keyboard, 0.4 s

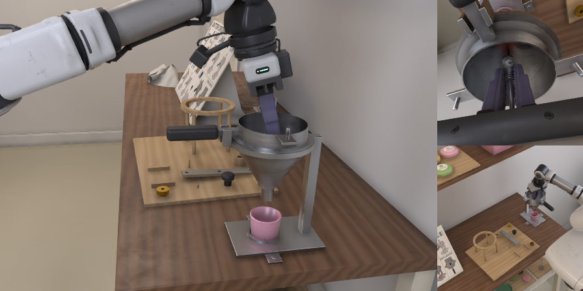R 89 224 624, 27 96 1, -2 0 100, 13. Camera 429, 1 38 93, 100 -2 0

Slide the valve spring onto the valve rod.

> z27
